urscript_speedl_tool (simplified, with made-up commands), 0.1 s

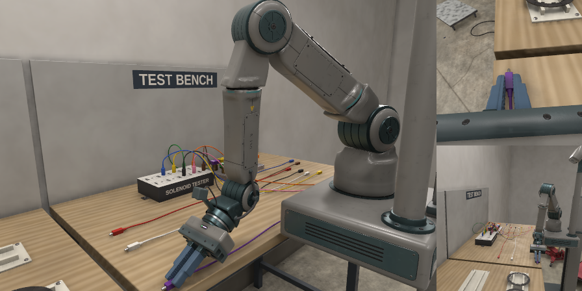R -87 362 509, -60 55 -58, -69 0 72, 11. Base. Camera 377, 0 20 98, 100 1 0

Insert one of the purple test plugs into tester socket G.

speedl(in_tool([0.058, 0.065, -0.135, 0.04, -0.36, -0.16]), a=5)
rq_move(255)
set_base([0.000, 0.000, 0.00])
